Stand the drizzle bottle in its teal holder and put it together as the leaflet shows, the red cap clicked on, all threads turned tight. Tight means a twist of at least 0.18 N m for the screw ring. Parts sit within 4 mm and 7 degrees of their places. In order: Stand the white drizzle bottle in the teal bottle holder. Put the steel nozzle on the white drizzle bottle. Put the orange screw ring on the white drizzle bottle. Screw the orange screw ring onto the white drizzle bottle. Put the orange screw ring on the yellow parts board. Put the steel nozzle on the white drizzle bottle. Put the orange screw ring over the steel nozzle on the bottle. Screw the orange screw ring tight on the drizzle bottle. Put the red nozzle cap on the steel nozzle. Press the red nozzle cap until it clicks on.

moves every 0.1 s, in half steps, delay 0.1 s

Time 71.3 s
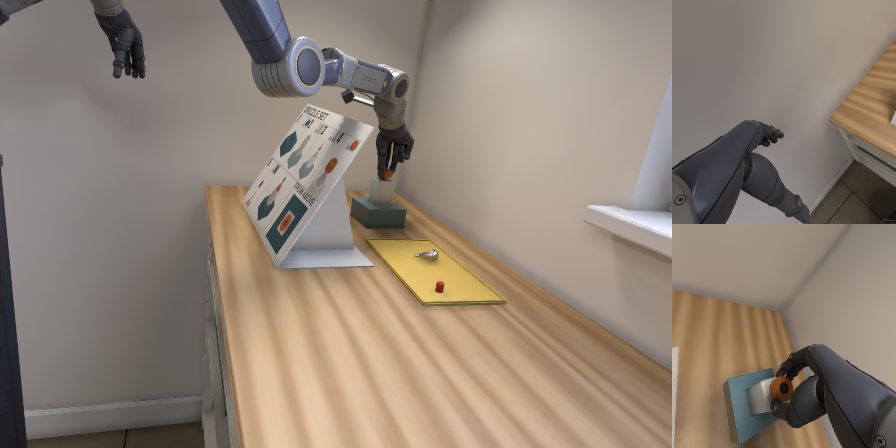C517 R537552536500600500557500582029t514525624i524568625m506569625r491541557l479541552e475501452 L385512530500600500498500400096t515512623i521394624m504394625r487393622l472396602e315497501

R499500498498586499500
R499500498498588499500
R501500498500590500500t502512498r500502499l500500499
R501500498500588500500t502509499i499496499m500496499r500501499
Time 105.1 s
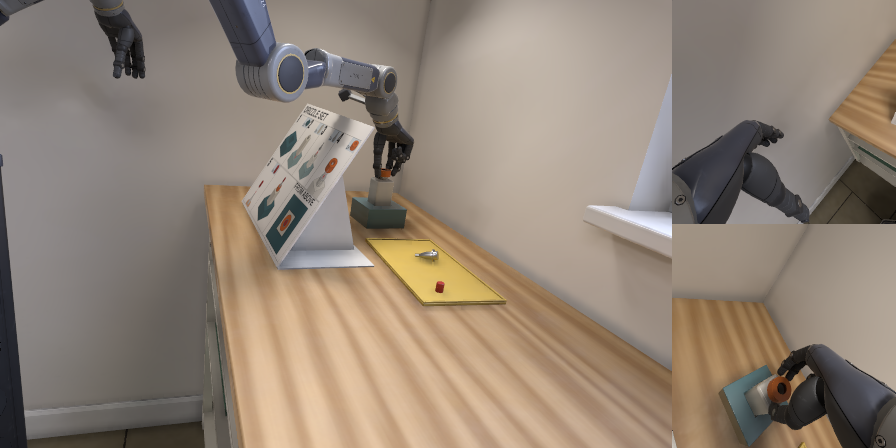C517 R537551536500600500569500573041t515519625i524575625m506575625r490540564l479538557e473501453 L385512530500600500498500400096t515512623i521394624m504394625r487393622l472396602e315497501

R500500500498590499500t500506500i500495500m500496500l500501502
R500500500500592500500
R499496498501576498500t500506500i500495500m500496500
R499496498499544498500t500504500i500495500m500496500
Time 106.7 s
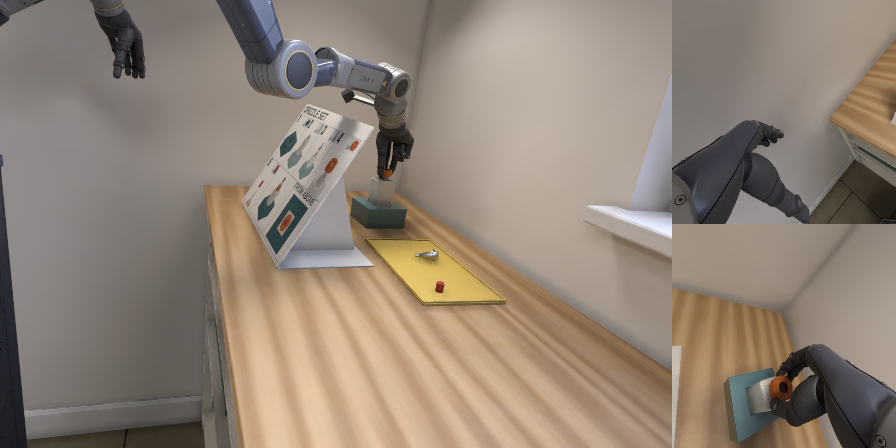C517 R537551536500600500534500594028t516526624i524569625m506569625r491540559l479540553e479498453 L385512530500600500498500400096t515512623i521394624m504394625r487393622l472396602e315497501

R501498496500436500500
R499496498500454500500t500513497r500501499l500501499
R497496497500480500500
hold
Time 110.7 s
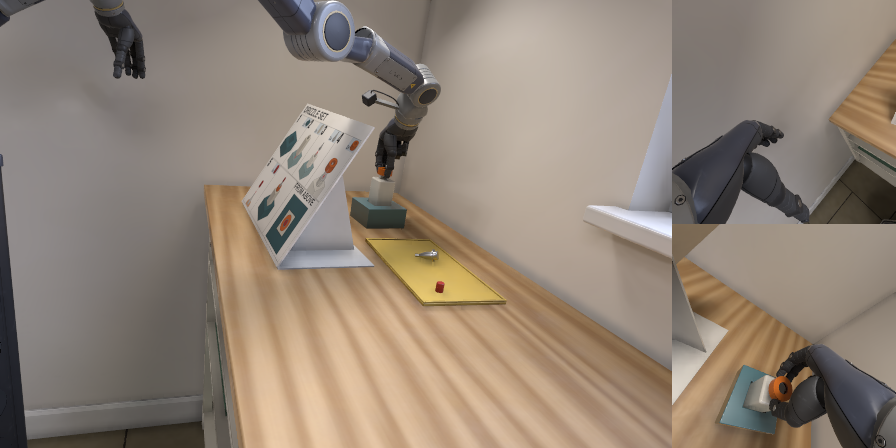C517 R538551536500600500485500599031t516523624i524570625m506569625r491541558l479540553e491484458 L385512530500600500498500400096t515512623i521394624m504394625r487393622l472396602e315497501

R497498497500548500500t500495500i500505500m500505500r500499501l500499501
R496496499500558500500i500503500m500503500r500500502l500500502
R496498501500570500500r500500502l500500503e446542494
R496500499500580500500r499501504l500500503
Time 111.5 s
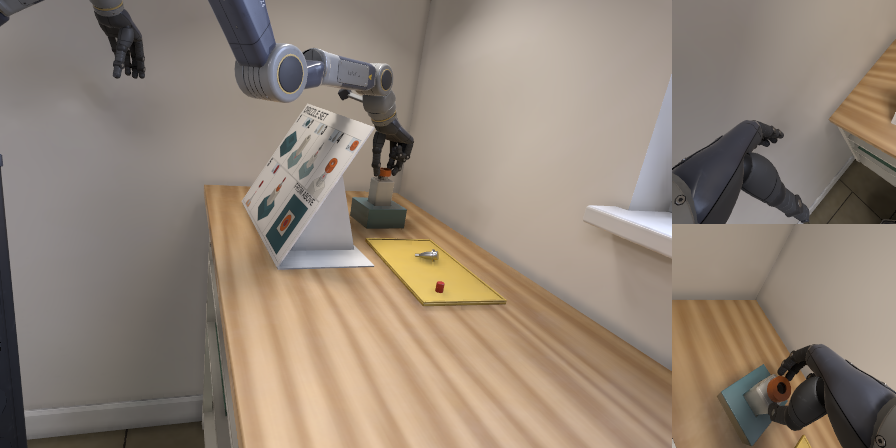C517 R537551536499600500575500566042t515518624i524575625m506575625r490541564l478540558e473501454 L385512530500600500498500400096t515512623i521394624m504394625r487393622l472396602e315497501

R499498498498592499500t500505500i500495500r500499502
R500498500498588499500t499505500i500495500m500495500
R498496499499560498500t499504500i500495500m500495500
R499496496499526498500t500501500
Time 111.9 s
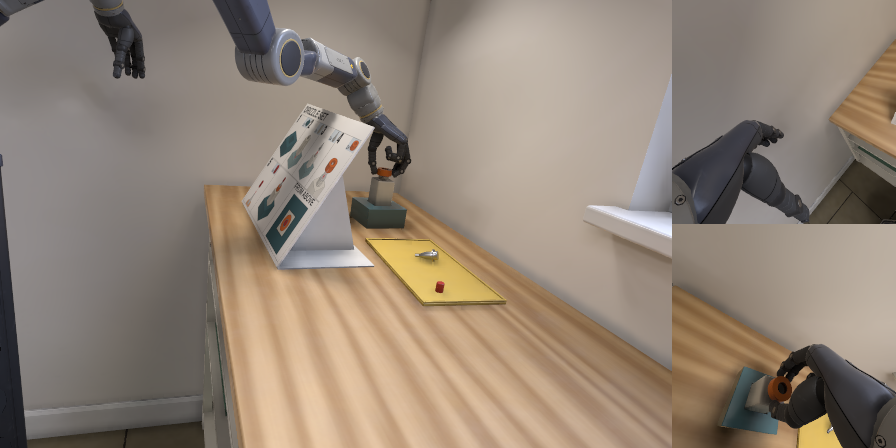C517 R537551536499600501600500505033t515522624i524570625m506571625r490540566l479539560e472493465 L385512530500600500498500400096t515512623i521394624m504394625r487393622l472396602e315497501

R499498496500496500500t501504499i499498499m500499499r500500499
R499498496499472502500t502510498i499497499m500498499r500500497l500500498
R499498496499444502500t502514497i499496499m500497499l501500497
R499498496500420500500i499494499m500496499r500500497
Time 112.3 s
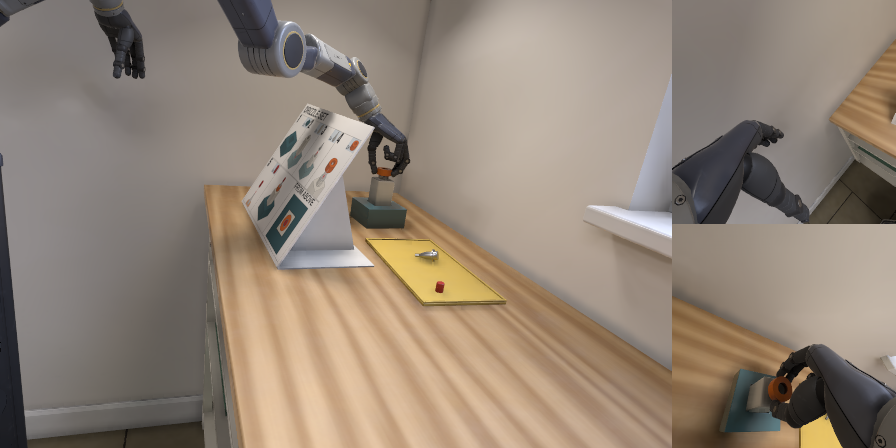C517 R537551536500600500600500504030t515524624i524569625m506569625r490540565l479539559e471492465 L385512530500600500498500400096t515512623i521394624m504394625r487393622l472396602e315497501

R499498496500412500500i499492498m500494498r500500497l501501497
R499498498500412500500r500500497e519520459
R501498498502414501500r500500497l500500498
R501498498502416501500t500512497m500496499r500500497l500500498
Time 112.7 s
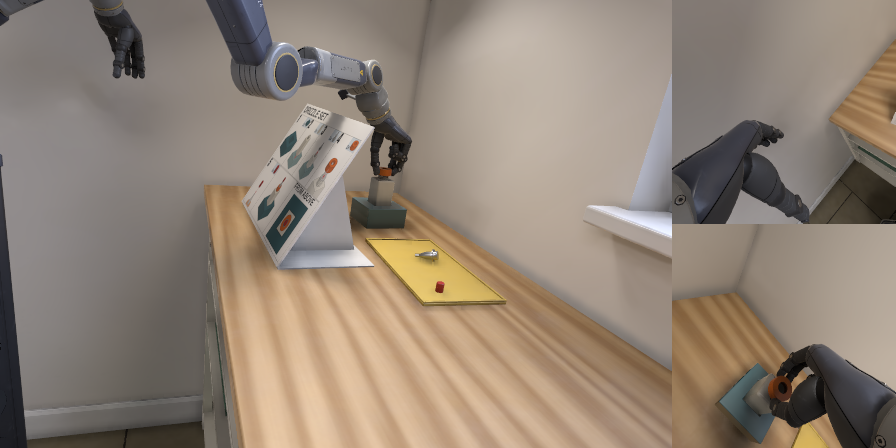C517 R537551536500600499578501562029t516525624i524569625m506568625r490540561l479540555e472501454 L385512530501600500498500400096t515512623i521394624m504394625r487393622l472396602e315497501

R501498498500416500500
R501498498500420500500t499512497r500501498l500501498
R499498498502428501500
R499498498502432501500
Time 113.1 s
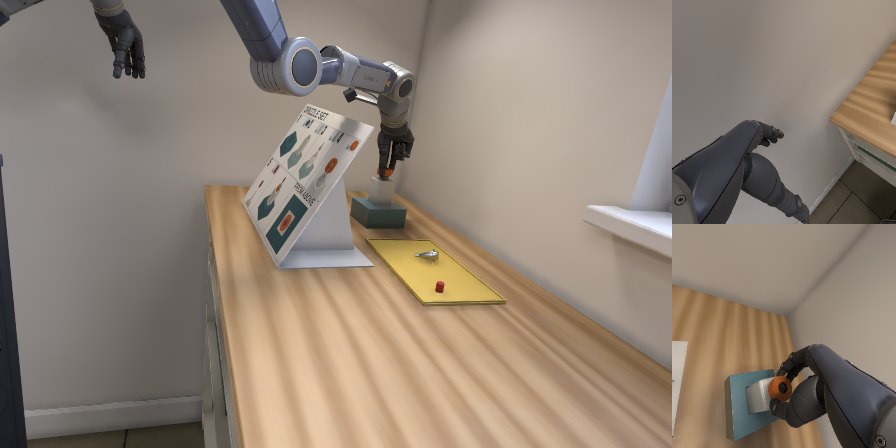C517 R537551536500600499527500596029t516525624i524569625m506568625r490540558l479540553e481497453 L385512530500600500498500400096t515512623i521394624m504394625r487393622l472396602e315497501

R499498498500440500500t500508498i500495499m500497499
R499498498500460500500t500502500i500499500m500499500
R497498497500486500500t500499500i500501500m500501500
R497498495500518500500t500498500i500503500m500503500
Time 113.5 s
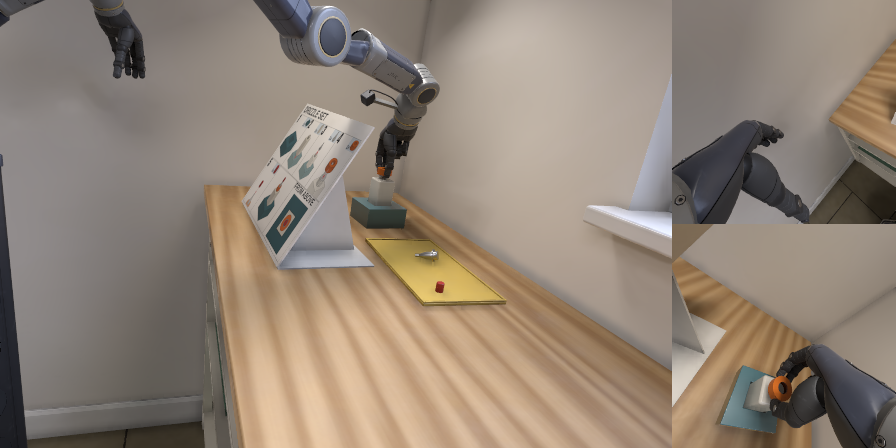C517 R538551536500600500485500599030t516524624i524569625m506568625r491541557l479541552e490484459 L385512530500600500498500400096t515512623i521394624m504394625r487393622l472396602e315497501

R497498495500540500500t500497500i500504500m500504500
R495496497500548500500t500496500i500504500m500504500
R496496499500556500500m500504500r500500502l500500502
R498500499500570500500l500500503
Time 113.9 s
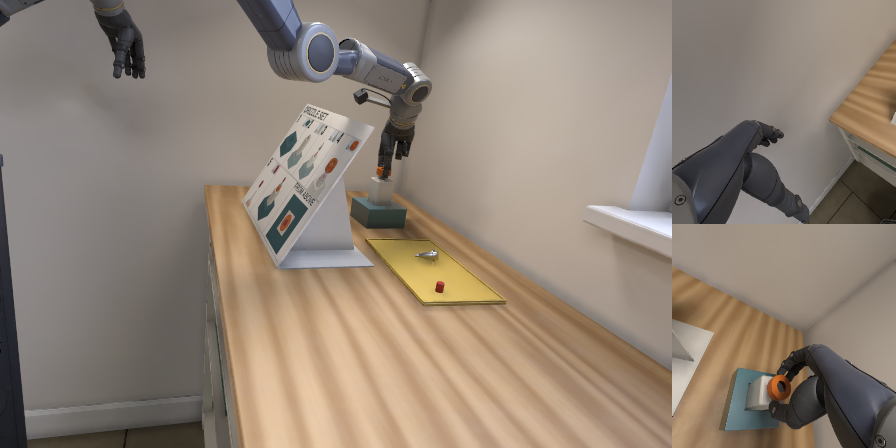C517 R537551536500600500509500600037t516521624i524573625m506572625r491541557l479541552e484493454 L385512530500600500498500400096t515512623i521394624m504394625r487393622l472396602e315497501

R498500499500580500500r500499506l500499503e451532498
R498498499500584500500l501498503
R498498499500584500500t499499500r500500504l501498503
R499498498500586500500i500501500r500500502
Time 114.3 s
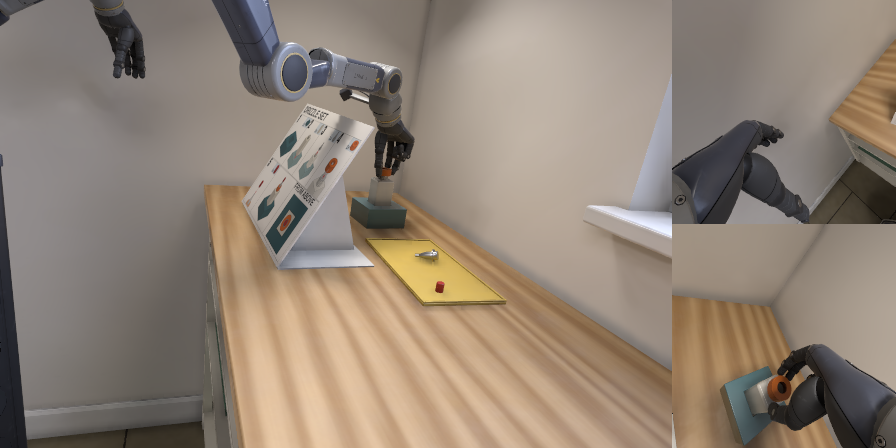C517 R537551536500600500562500579041t516519624i524575625m506575625r491540563l479539556e474501453 L385512530500600500498500400096t515512623i521394624m504394625r487393622l472396602e315497501

R499498498500588500500t500504500i500497500m500497500r499500502l500501503
R500498500498592499500t500505500i500495500m500496500l500501502
R500498500498590499500t500505500m500496500
R499498498498564499500t500504500i500495500m500496500
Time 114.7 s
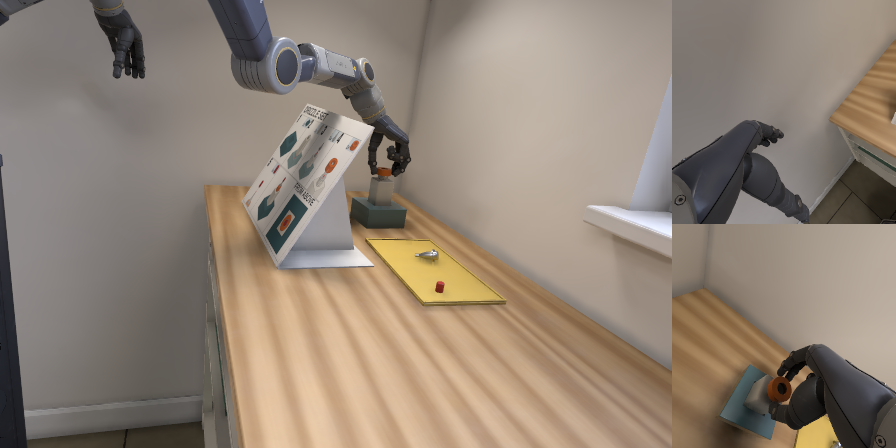C517 R537551536499600501597500523036t515521624i524572625m506572625r490540566l479539559e471497461 L385512530500600500498500400096t515512623i521394624m504394625r487393622l472396602e315497501

R499496496498530499500t500501500i500496500m500496500
R499498496500500500500t501501500i499499500m501500500
R499498496500476500500t501507498i499498499m500499499r500500499l500500499
R500498494500446500500t502513497i499496498m500497498r500500497l500500497
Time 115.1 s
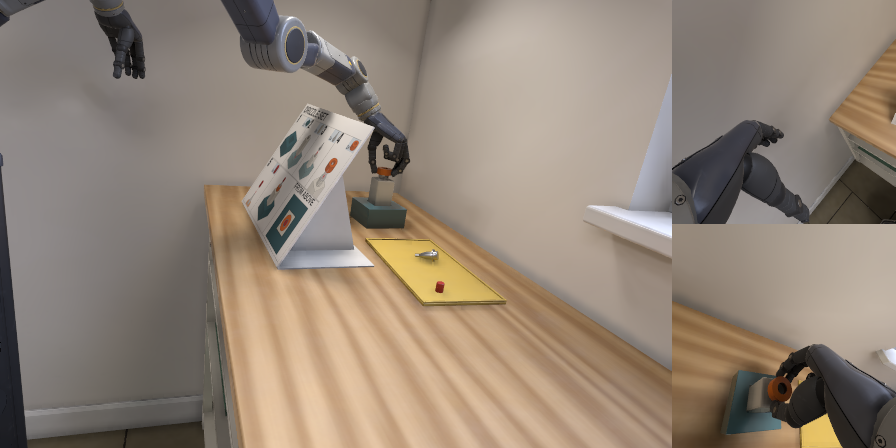C517 R537551536500600500600500496032t514522625i524569626m506569625r490540566l479539559e472490467 L385512530500600500498500400096t515512623i521394624m504394625r487393622l472396602e315497501

R499498496500420500500t501513497i499494498m499495498l501500497e504552439
R499498498500410500500i499493499m500495499r500500497
R501498498502412501500r500500497l501501498
R501498498502416501500l500500498
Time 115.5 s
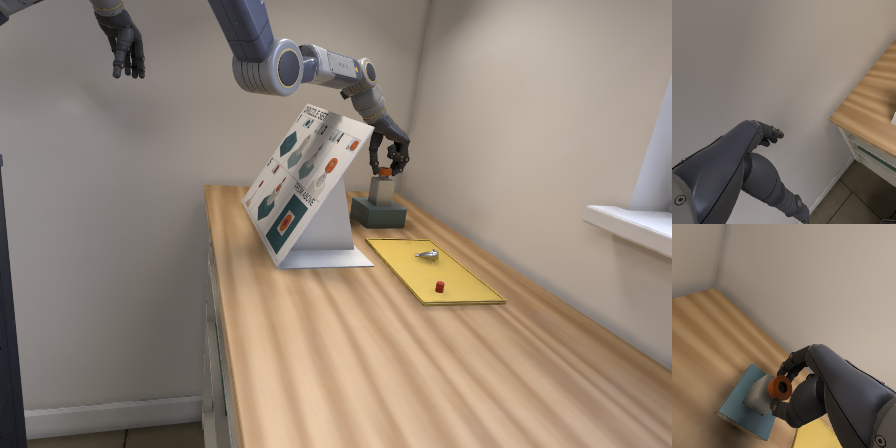C517 R537551536500600499588500548029t516525624i523570625m506568624r490540563l479539556e472500456 L385512530501600500498500400096t515512623i521394624m504394625r487393622l472396602e315497501

R501498498500416500500r500500497l500500498
R499498498500416500500t499511498r500501497l500500498
R499498498502420501500
R499498498502426501500r500501498l500501498
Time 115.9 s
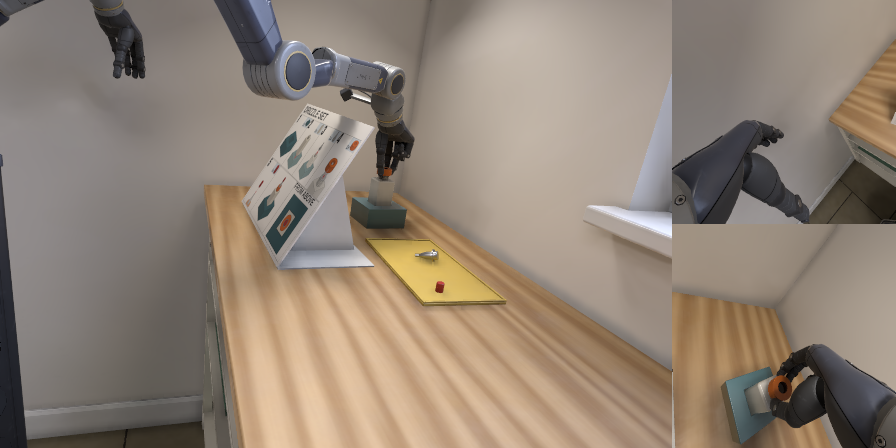C517 R537551536500600499542500591029t515525624i523569625m506568625r490540559l479540554e478499452 L385512530500600500498500400096t515512623i521394624m504394625r487393622l472396602e315497501

R501498498499432502500
R501496498499440502500
R499496498500464500500r500501499l500501499
hold
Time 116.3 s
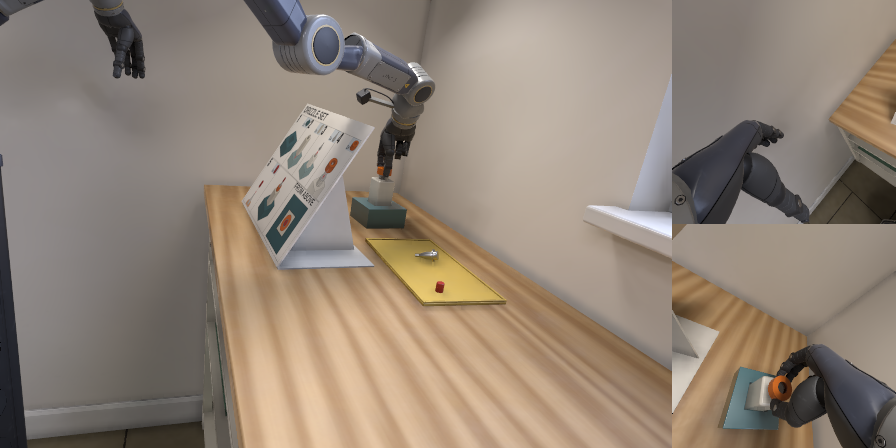C517 R538551536500600500492500600029t515525624i523569625m506568625r490541557l478541552e489487457 L385512530500600500498500400096t515512623i521394624m504394625r487393622l472396602e315497501

hold
Rm500496499r500501499
R497498497500494500500t500505499i500497499m500498499
R499498498t500499500i500501500m500500499r500499500
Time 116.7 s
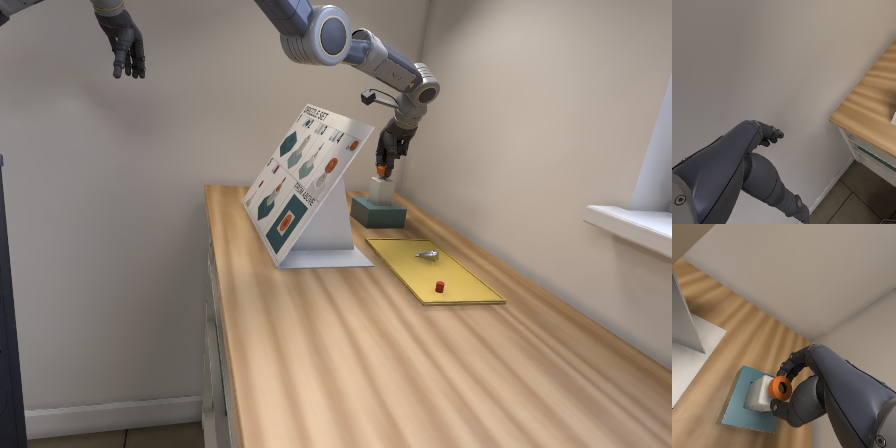C517 R537551536500600500487500599029t515525624i523569625m506568625r490542556l478541551e490485458 L385512530500600500498500400096t515512623i521394624m504394625r487393622l472396602e315497501

R501498498500514500500t500498500i500502500m500502500r500499501
R499498498500538500500t500497500i500503500m500503500
R495498497500548500500t500497500i500504500m500504500
R495496497500554500500t500496500i500504500m500504500r500500502l500499502
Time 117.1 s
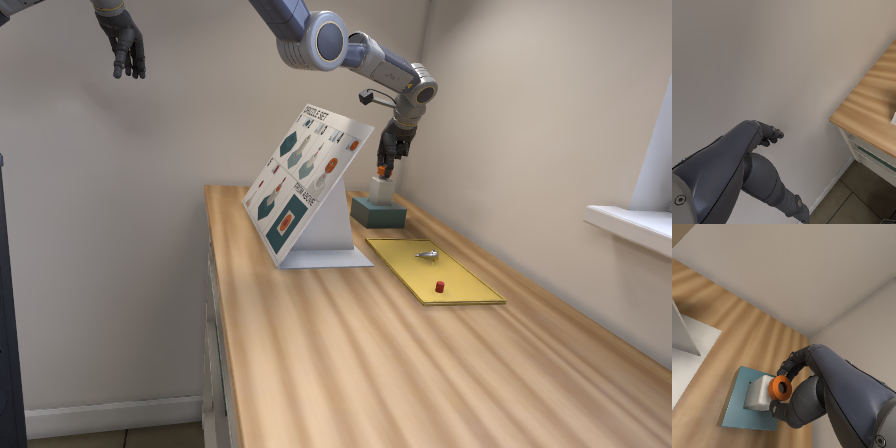C517 R538551536500600500503500600035t515522624i524572625m506571625r490541557l478541551e485492455 L385512530500600500498500400096t515512623i521394624m504394625r487393622l472396602e315497501

R496498499501568498500r500499504l500499503
R498500499500580500500m500502501l501497504e450536495
R498498499500584500500r500499506l501499505
R499498498500586500500
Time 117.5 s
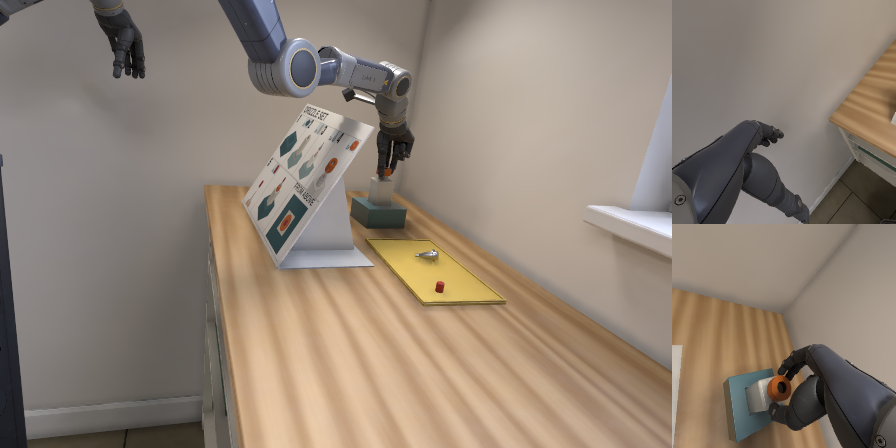C517 R537551536500600500547500588041t515519624i524575625m506575625r490540560l478540554e477499452 L385512530500600500498500400096t515512623i521394624m504394625r487393622l472396602e315497501

R498498499500586500500r500501503l500501503
R499500498500588500500t500503500i500498500m500497500r500500502l500500502
R501498498500590500500t500505500i500495500m500495500
R500498500498590499500t500505500m500495500
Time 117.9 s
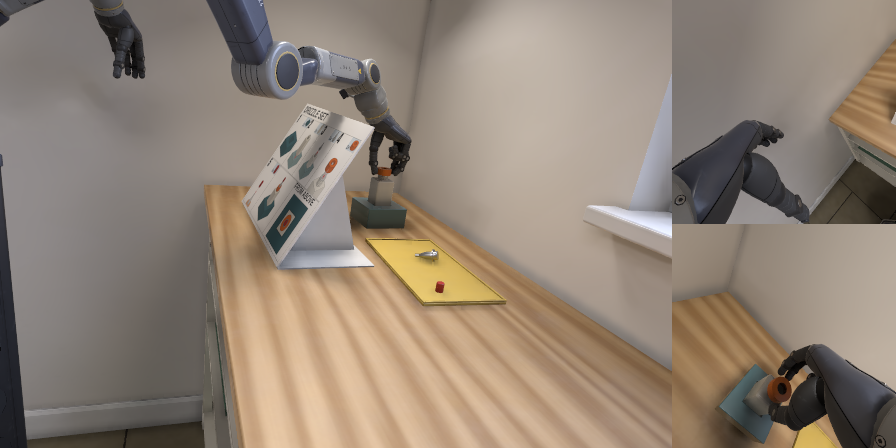C517 R537551536499600500591500541041t515519624i524575625m506575625r490540565l478540559e471499457 L385512530500600500498500400096t515512623i521394624m504394625r487393622l472396602e315497501

R498498499498566499500t500504500i500495500m500495500
R499496498501534498500t500504500i500495500m500496500
R497498495500504500500t501501500i500499500m500499500
R497498495500478500500t502507498i500498499m500498498r500501499l501500499
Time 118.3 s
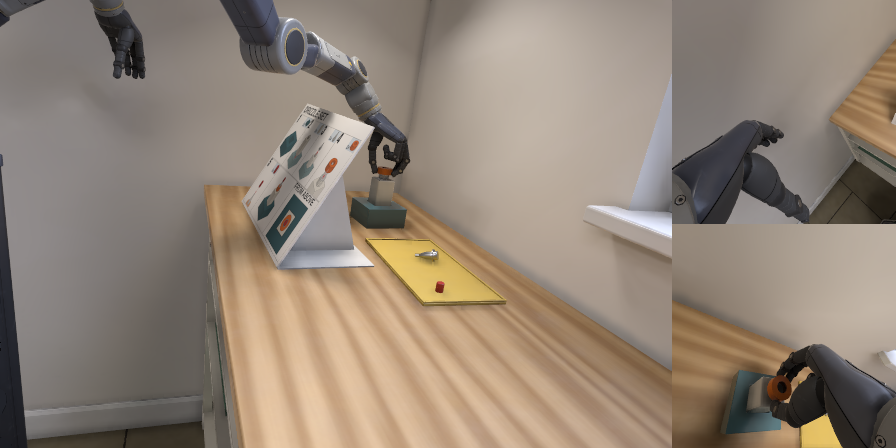C517 R537551536500600500600500494031t514523625i524569626m506569626r490540566l478539559e472490468 L385512530500600500498500400096t515512623i521394624m504394625r487393622l472396602e315497501

R499498496500448500500t502512497i499496499m500496498r500500497l501500497
R501498496500422500500t501513497i499494499m500495498e503548443
R501498496500412500500i499493499m500494499r500500497l501500497
R499498498500412500500r500500497
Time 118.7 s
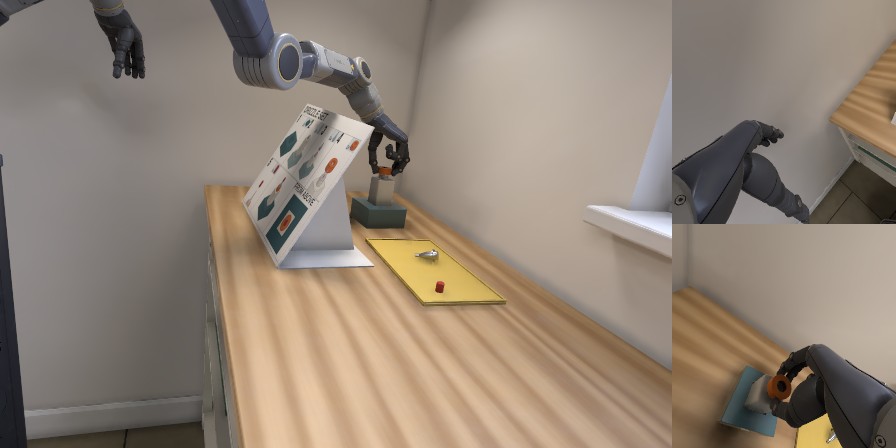C517 R537551536500600500595500530029t516525624i524570625m506568625r491540563l479539557e471498459 L385512530500600500498500400096t515512623i521394624m504394625r487393622l472396602e315497501

R499498498500416500500l500500498
R501498498500416500500t499511497r500500497l500500498
R499498498500416500500
R499498498502420501500r499500497l500501498
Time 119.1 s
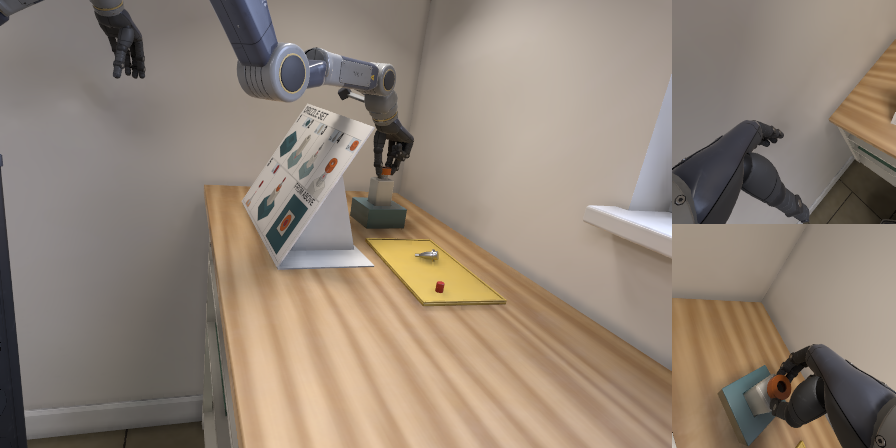C517 R537551536500600499557500582029t516525624i524570626m507568625r491540560l479539554e475500452 L385512530500600500498500400096t515512623i521394624m504394625r487393622l472396602e315497501

R499498498502426501500
R501498498500430500500
R499498498500436500500t500509499i500495499m500496499r500501499
R499496496500456500500t500503500i500498500m500499500r500501500
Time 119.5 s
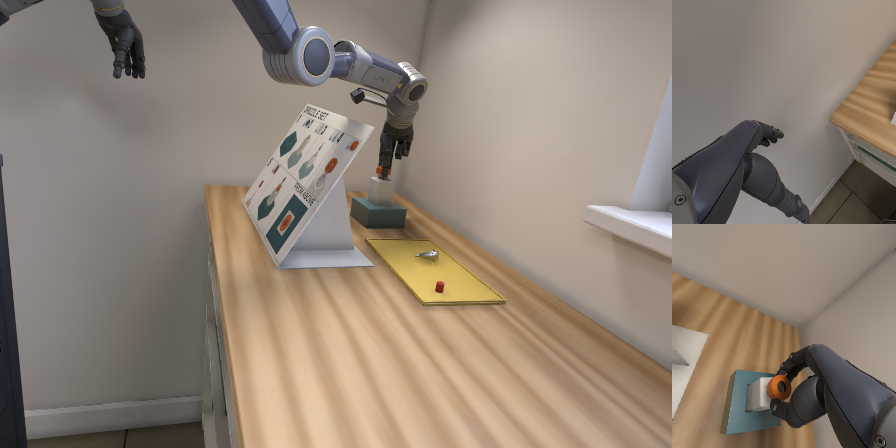C517 R537551536500600500504500600029t515525624i524569626m507568625r490540558l479540552e485491455 L385512530500600500498500400096t515512623i521394624m504394625r487393622l472396602e315497501

R497496497500480500500t500499500i500501500m500501500r500500501
R497498497500512500500t500498500i500502500m500502500
R497498495500538500500t500497500i500504500m500504500
R495498497500548500500t500496500i500504500m500504500
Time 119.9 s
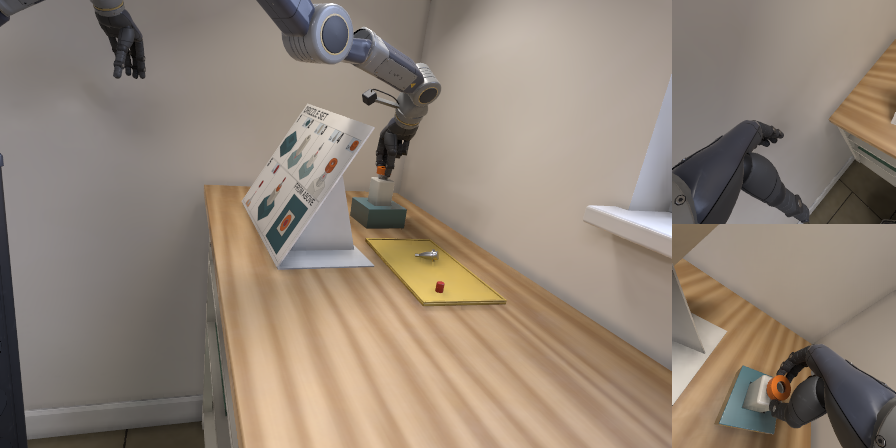C517 R538551536500600500489500599032t516523624i524571626m507569626r490540558l479540552e489486457 L385512530500600500498500400096t515512623i521394624m504394625r487393622l472396602e315497501

R496496499500556500500i500504500m500505500r500500503l500499502
R498498499500570500500r500500504l500499505
R499500498500580500500i500501500r500499503
R496498499500584500500r500500502l500500503
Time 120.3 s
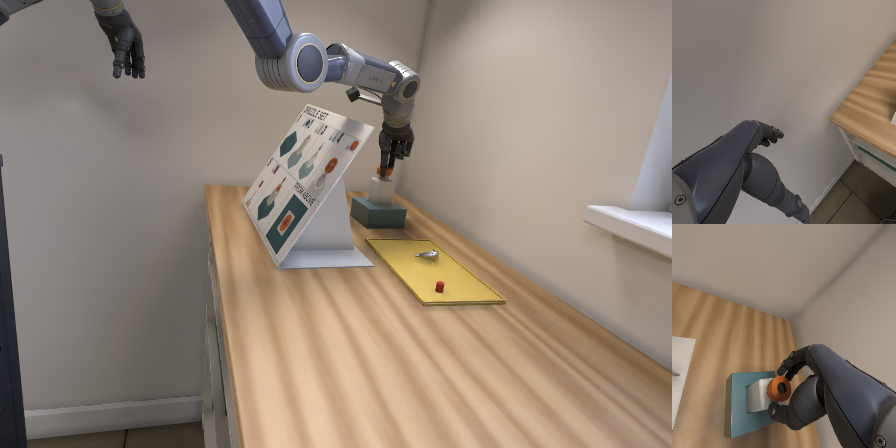C517 R537550536500600500533500595041t515519624i524575626m507575626r490540561l479539555e480498452 L385512530500600500498500400096t515512623i521394624m504394625r487393622l472396602e315497501

R498498499500584500500r500500502l500500502
R498498499500586500500r500500502
R499498498500588500500t500503500i500496500m500497500r500501503l501500502
R501498498498590499500t500505500i500494500m500494500
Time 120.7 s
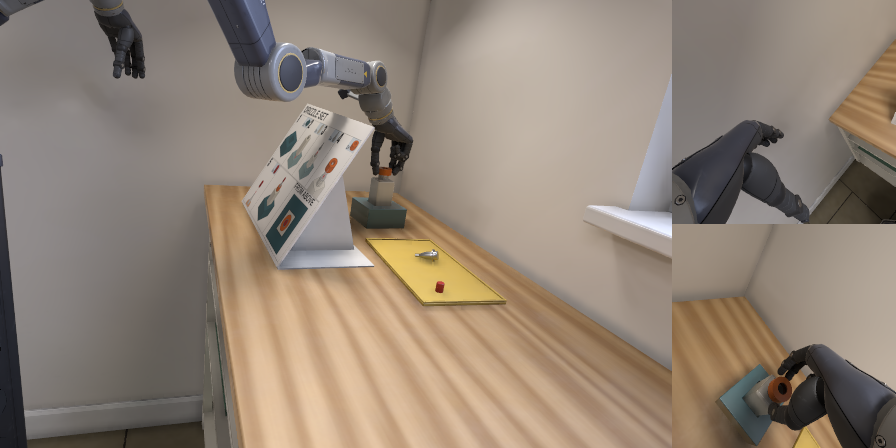C517 R537550536500600500583500556042t515519624i524576626m507575626r490539564l478539558e473501454 L385512530500600500498500400096t515512623i521394624m504394625r487393622l472396602e315497501

R501498498498592499500i500494500
R499498498500568500500t499504500i500494500m500494500
R499498498500534500500t500501500i500498500m500499500
R499498496498502499500t501506499i499497499m500497499r500500499l500500499
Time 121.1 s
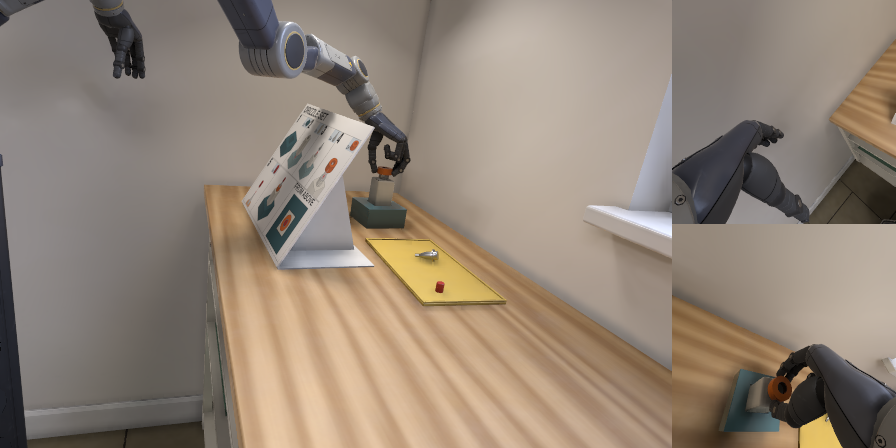C517 R537550536500600501600500495031t514522625i524569626m507569626r490540566l479539560e473490467 L385512530500600500498500400096t515512623i521394624m504394625r487393622l472396602e315497501

R499498496500478500500t503512498i499496499m499496498r500500497l500500497
R499498496500448500500t503513497i499494498m499494497
R499498496500422500500t502512497r500500497l501500497
R499498496500412500500t500513497i499492498m500494498r500500497
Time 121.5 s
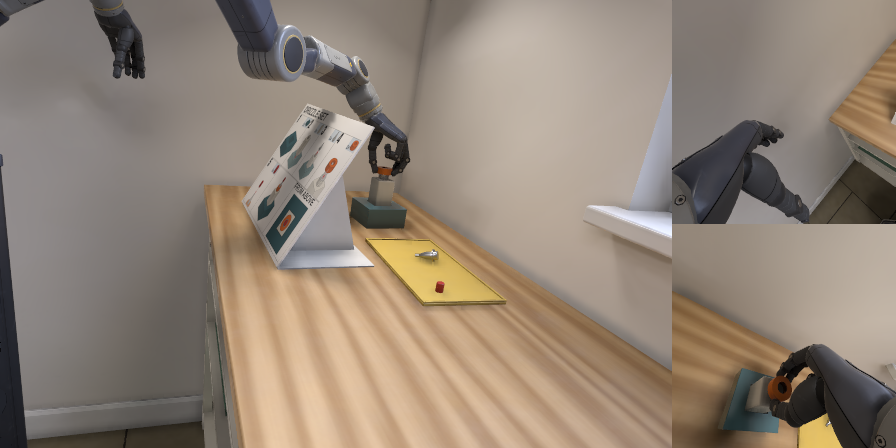C517 R537550536500600500598500522029t517524624i524569625m506568625r490540563l479539557e471498459 L385512530500600500498500400096t515512623i521394624m504394625r487393622l472396602e315497501

R501498498500412500500t499513497r500500497l501500498
R501498498500414500500r500500497l500500498
R501498498500416500500
R499498498500416500500t499513497r500501497l500500498
